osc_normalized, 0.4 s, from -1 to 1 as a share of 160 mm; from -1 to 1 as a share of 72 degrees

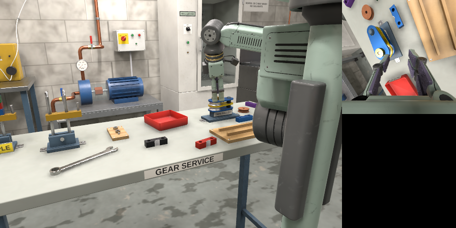R 685 -199 133, 20 -28 -94, -81 49 -33, 47. Base. Camera -57 425 336, 84 -46 -29, -49 -87 -2

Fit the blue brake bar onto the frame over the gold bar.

[-0.112, -0.511, -0.237, -0.148, 0.250, 0.239, 0.22, 0.000, 0.000, 0.000]
